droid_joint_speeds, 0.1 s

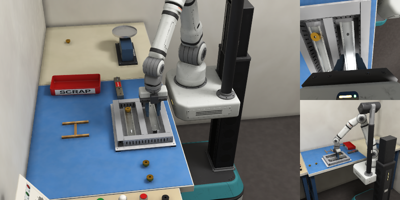R joints -54 14 123 0 42 145, 303 334 907, 0 0 -100, -100 1 0, 34. Torso joints 431. Base. Camera 529 1731 1959, -12 -81 -57, -99 15 0

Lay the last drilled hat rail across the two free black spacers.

[0.00, 0.04, 0.02, 0.00, -0.06, 0.00, 1.00, 0.000, 0.000, 0.000, 0.00]
